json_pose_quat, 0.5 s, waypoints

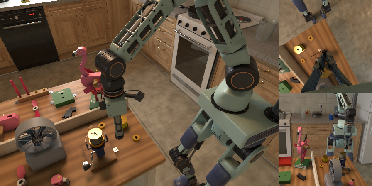R 502 -51 208, 0 0 -100, 14 99 0, 9. Base. Camera 592 390 761, -28 -71 -65, -93 38 -1
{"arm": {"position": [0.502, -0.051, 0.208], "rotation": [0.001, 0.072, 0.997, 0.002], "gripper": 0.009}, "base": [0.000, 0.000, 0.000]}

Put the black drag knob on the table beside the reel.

{"arm": {"position": [0.463, -0.029, 0.103], "rotation": [-0.001, 0.274, 0.962, 0.002], "gripper": 0.000}}
